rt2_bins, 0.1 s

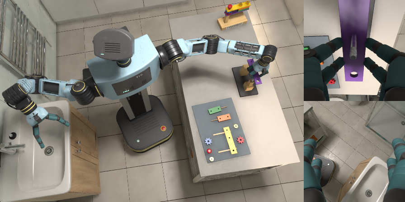R 219 -406 1357, 66 16 -73, 34 -93 10, 112, tips 19 -66 131, 19 66 131, -19 66 131, -19 -66 131. L 274 690 995, 0 -1 -100, 29 96 -1, 29, tips 18 22 131, 19 -23 131, -19 -23 131, -19 22 131. Base. Camera 668 -76 2379, -35 10 -93, 44 90 -7

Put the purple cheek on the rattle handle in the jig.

0 128 128 128 128 128 128 0 128 128 128 128 128 128 128 128 128 128 128 128 122 131 124 129 128 128 222 128 128 128 128 128 128 128 128 128 128 128 128 128 128 128
